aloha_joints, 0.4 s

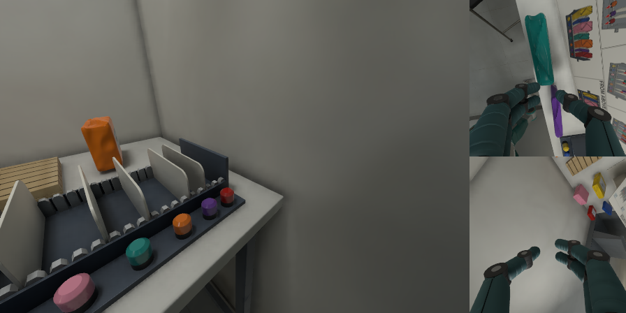R joints 167 -2 105 79 107 100 5, 541 -133 644, 73 46 -50, -66 65 -37, 23, tips 0 -21 145, 12 19 146, -12 20 147. L joints 105 118 -91 133 -77 78 23, 310 396 145, 0 -1 -100, 98 -21 0, 23, tips 0 21 145, 12 -20 147, -12 -19 147. Torso joints 448. Base. Head -45 24. Camera 171 -65 204, 65 -64 -41, -71 -71 0
[1.838, 2.059, -1.595, 2.318, -1.347, 1.363, 0.403, 0.18, 0.000, 0.021, 0.145, 0.012, -0.020, 0.147, -0.012, -0.019, 0.147, 2.908, -0.041, 1.832, 1.374, 1.863, 1.748, 0.095, 0.18, 0.000, -0.021, 0.145, 0.012, 0.019, 0.146, -0.012, 0.020, 0.147, 0.448, 0.000, 0.000, 0.000, -0.783, 0.420]

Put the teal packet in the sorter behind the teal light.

[1.864, 2.161, -1.698, 2.172, -1.361, 1.370, 0.322, 0.18, 0.000, 0.020, 0.145, 0.012, -0.020, 0.147, -0.012, -0.019, 0.147, 2.905, -0.041, 1.833, 1.375, 1.863, 1.747, 0.094, 0.18, 0.000, -0.021, 0.145, 0.012, 0.019, 0.146, -0.012, 0.019, 0.147, 0.448, 0.000, 0.000, 0.000, -0.782, 0.420]
